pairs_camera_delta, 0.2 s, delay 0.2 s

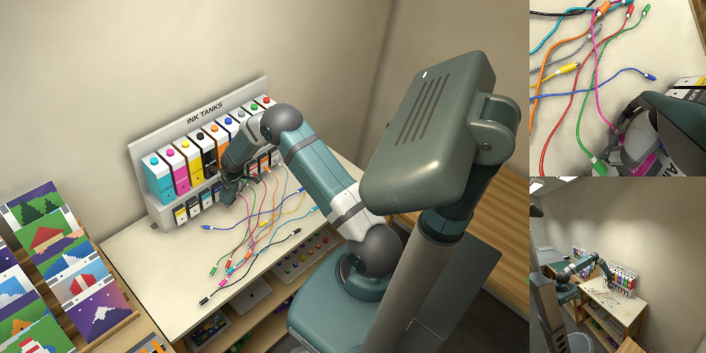R -96 64 1513, 26 6 96, -58 81 11, 13, tips 18 26 106, 18 64 108, 7 44 68. Base. Camera 1197, 1 -68 -74

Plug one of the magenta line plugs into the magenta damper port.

position x=+2 y=+1 z=+0 rotation rx=+0.2 ry=+0.1 rz=+0.2 grip=-6 thumb thumb_x=+0 thumb_y=+6 thumb_z=+0 index index_x=+0 index_y=-3 index_z=+0 middle middle_x=-1 middle_y=+0 middle_z=+6 | base forward=+0 left=+0 turn_left=+0.0
